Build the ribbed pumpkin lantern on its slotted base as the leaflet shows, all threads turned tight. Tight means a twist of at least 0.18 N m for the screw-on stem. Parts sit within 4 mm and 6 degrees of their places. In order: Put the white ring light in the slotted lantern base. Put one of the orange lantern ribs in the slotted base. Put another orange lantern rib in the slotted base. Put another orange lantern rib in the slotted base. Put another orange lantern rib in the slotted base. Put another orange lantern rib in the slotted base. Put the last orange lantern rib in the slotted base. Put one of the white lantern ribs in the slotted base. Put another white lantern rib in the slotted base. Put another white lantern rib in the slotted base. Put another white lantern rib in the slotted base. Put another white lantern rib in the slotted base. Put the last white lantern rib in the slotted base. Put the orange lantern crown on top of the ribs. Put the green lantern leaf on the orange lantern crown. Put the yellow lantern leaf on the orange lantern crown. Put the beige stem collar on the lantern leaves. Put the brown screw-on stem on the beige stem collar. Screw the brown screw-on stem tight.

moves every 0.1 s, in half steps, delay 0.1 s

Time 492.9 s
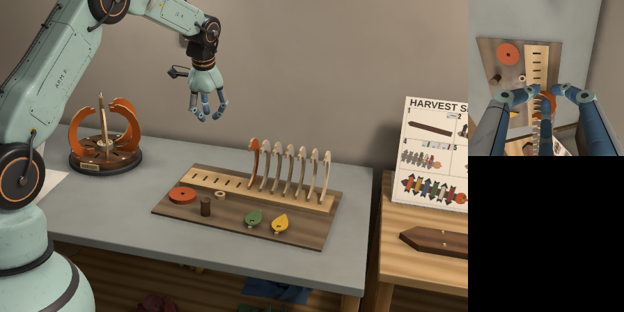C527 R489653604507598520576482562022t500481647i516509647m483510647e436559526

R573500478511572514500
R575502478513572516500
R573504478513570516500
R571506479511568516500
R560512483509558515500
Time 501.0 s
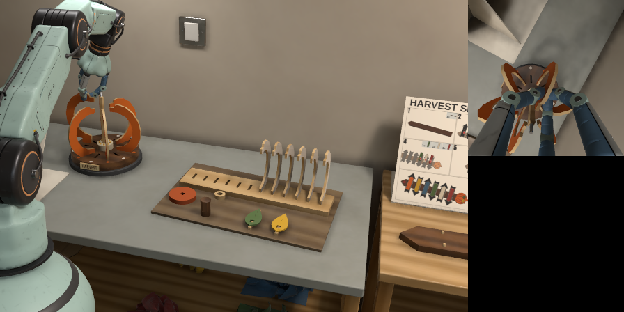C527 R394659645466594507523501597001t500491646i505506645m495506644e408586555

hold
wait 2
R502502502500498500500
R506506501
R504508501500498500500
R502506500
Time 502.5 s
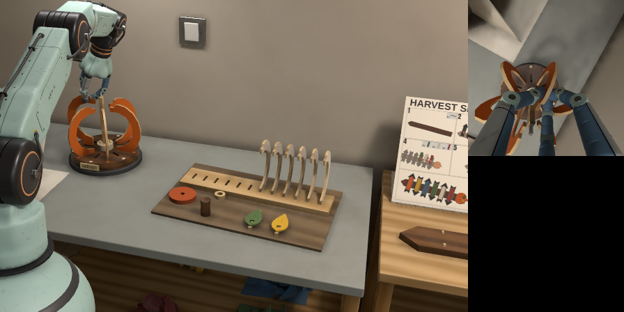C527 R395660645466594507522501598001t500491646i505506645m495506644e409587555

R500518500
R500516500
R500518500
R496520501499500496500
R490524502497500494500t500529479
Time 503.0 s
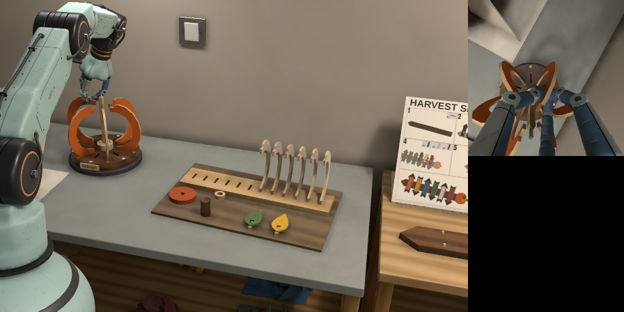C527 R395662645466594507522500598001t500491645i505506645m495506644e409588555

R491526504497500494500
R492528503497500494500
hold
R498512500m528479471
hold
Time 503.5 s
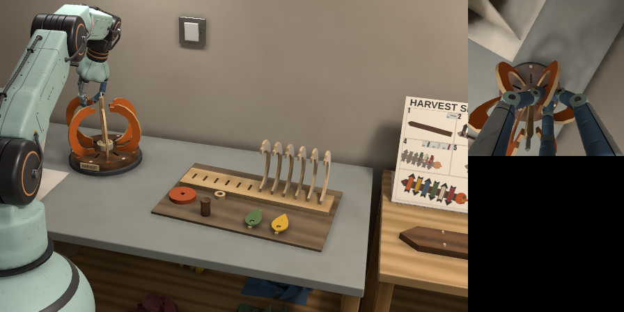C527 R393664645470595506522501598000t500491645i504507644m496507643e407589556

hold
hold
R500498500500500502500
R504486499501500504500
R508476501501500506500
R510472498
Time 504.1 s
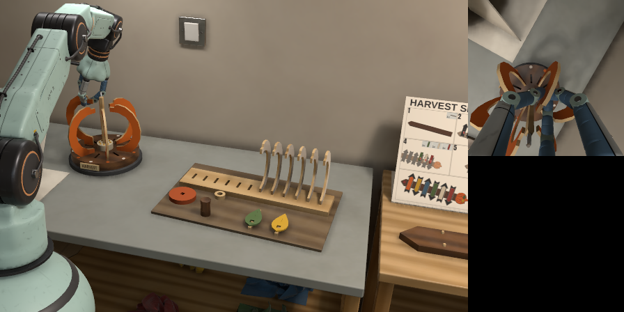C527 R394662645468594506522501598000t500491645i505506644m496506644e407589556

R506482499501500504500
hold
hold
hold
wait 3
R499510496500502500500
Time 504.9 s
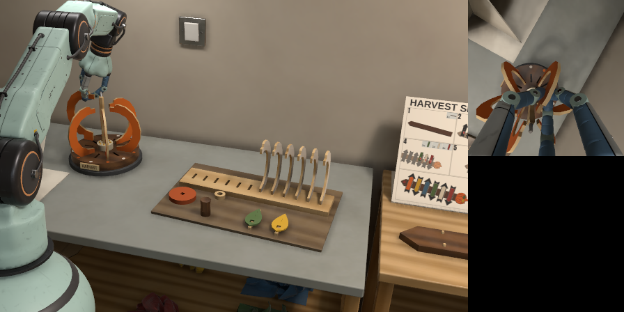C527 R395659645465594507522501598000t500491645i505506644m496506644e409587555

R499520494498504500500
R499520494
R500514498
R500508500
hold
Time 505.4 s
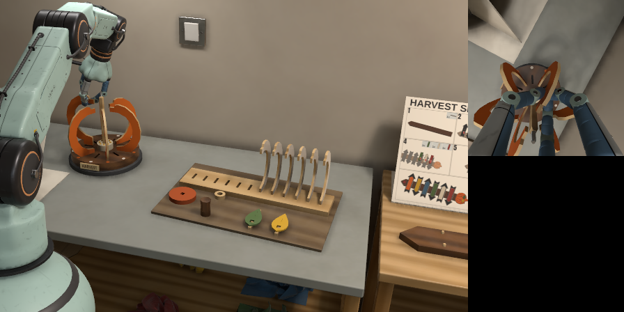C527 R395663644465594507524502597000t500491645i505506644m496506644e409587555

hold
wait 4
R500506500
R500510500
R500508500
hold
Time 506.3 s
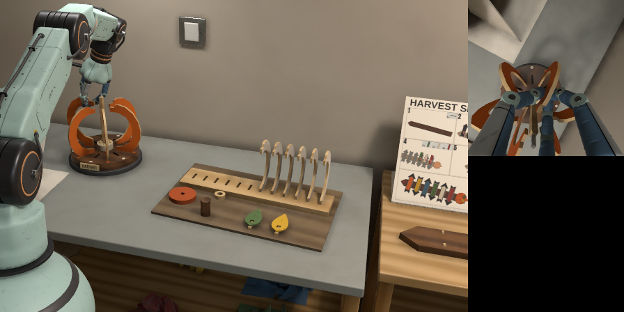C527 R395664644465594506523502597000t500491645i505506644m496506644e409588555

hold
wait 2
R498506500500500498500
R496512501499500496500
R494514501
R496510501500500498500
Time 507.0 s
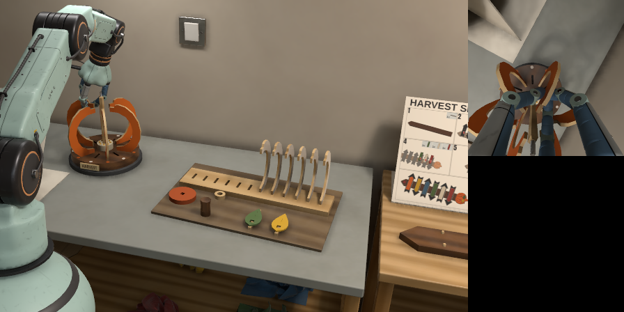C527 R394667644467594506523502597000t500491645i505506644m496506644e408588556

R498506500
R500504500
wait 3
Rt500516491i482488487m517488488
Rt500499500i499500500m501500500
Rt500498500i502501500m498501500
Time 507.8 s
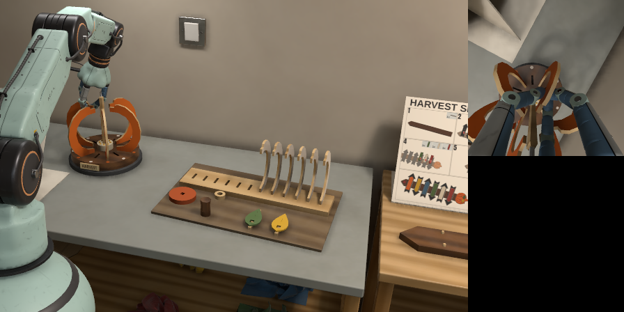C527 R394668644468594506523502597001t500490646i505506645m495506644e408589556

Rt500497499i503502499m497502499
Rt500494499i506503499m494502500
Rt500493500i507502500m490503501
R500502502i507501501m488503503
Rt500498501i505500502m487503504
